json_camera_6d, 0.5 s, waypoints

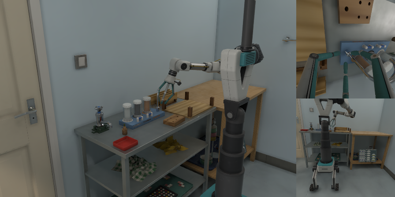R 102 23 1872, -34 93 16, -87 -25 -42, 41, tips 0 -27 200, 23 14 200, -23 14 200. Base. Camera 1506, -1 -95 -30
{"arm": {"position": [0.102, 0.023, 1.872], "rotation": [0.350, 0.278, -0.895, -0.874, -0.246, -0.418], "gripper": 0.041, "thumb": [0.000, -0.027, 0.200], "index": [0.023, 0.014, 0.200], "middle": [-0.023, 0.014, 0.200]}, "base": [0.000, 0.000, 0.000]}

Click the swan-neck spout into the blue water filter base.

{"arm": {"position": [0.086, 0.032, 1.868], "rotation": [0.342, 0.281, -0.897, -0.876, -0.249, -0.412], "gripper": 0.041, "thumb": [0.000, -0.027, 0.199], "index": [0.024, 0.014, 0.200], "middle": [-0.024, 0.014, 0.199]}, "base": [0.000, 0.000, 0.000]}
